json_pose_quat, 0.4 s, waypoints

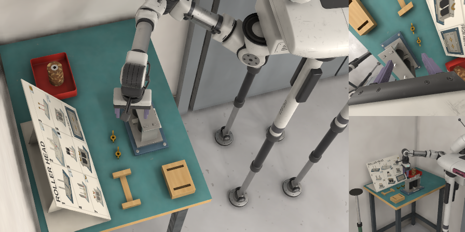R 688 189 172, -1 -1 -100, 99 -17 -1, 76. Camera 848 1025 1701, -17 -46 -87, -98 18 9
{"arm": {"position": [0.688, 0.189, 0.172], "rotation": [0.001, -0.764, -0.645, 0.005], "gripper": 0.076}}

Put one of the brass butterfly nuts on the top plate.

{"arm": {"position": [0.738, 0.241, 0.132], "rotation": [0.001, -0.855, -0.519, 0.001], "gripper": 0.034}}
